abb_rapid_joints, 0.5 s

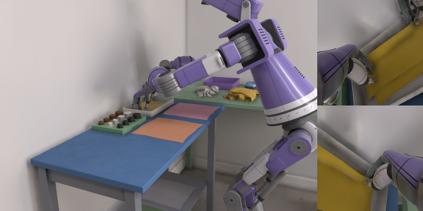R joints 91 21 -68 63 40 -58 38, 687 -94 30, 0 0 -100, 99 11 0, 1, tips 16 38 123, 21 53 126, 4 55 125, -12 49 122. L joints 88 28 -75 86 32 -69 63, 616 85 21, 0 0 -100, -100 -3 0, 14, tips 15 -33 125, 21 -62 126, 4 -62 125, -12 -62 122. Torso joints 411. Base. Camera -249 1374 484, 49 -83 -27, -86 -50 -2
T_ROB_R: MoveAbsJ [90.7,20.6,-67.8,63.4,40.2,-57.9,38.3], vmax, fine, tool0;
T_ROB_R: g_MoveTo 0.6;
T_ROB_R: Set_thumb [16.1,38.4,123.4];
T_ROB_R: Set_index [21.3,53.2,125.6];
T_ROB_R: Set_middle [4.3,55.0,124.7];
T_ROB_R: Set_ring [-12.3,48.8,122.0];
T_ROB_L: MoveAbsJ [88.0,28.4,-74.8,86.2,31.6,-69.1,63.1], vmax, fine, tool0;
T_ROB_L: g_MoveTo 14.2;
T_ROB_L: Set_thumb [15.0,-32.6,124.6];
T_ROB_L: Set_index [21.0,-61.6,125.7];
T_ROB_L: Set_middle [3.9,-62.0,125.3];
T_ROB_L: Set_ring [-12.3,-62.4,121.5];
Set_torso [410.6];
Set_base [0.0,0.0,0.0];

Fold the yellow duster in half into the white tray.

T_ROB_R: g_MoveTo 0.0;
T_ROB_R: Set_thumb [16.0,49.5,119.2];
T_ROB_R: Set_index [20.7,45.1,122.2];
T_ROB_R: Set_middle [3.8,52.1,123.7];
T_ROB_R: Set_ring [-12.3,49.6,122.0];
T_ROB_L: MoveAbsJ [87.4,29.1,-74.8,88.8,30.8,-70.5,64.4], vmax, fine, tool0;
T_ROB_L: g_MoveTo 15.7;
T_ROB_L: Set_thumb [15.0,-31.4,124.2];
T_ROB_L: Set_index [20.8,-62.2,125.3];
T_ROB_L: Set_middle [3.9,-62.7,125.2];
T_ROB_L: Set_ring [-12.2,-62.4,121.5];
Set_base [-0.1,0.0,0.0];
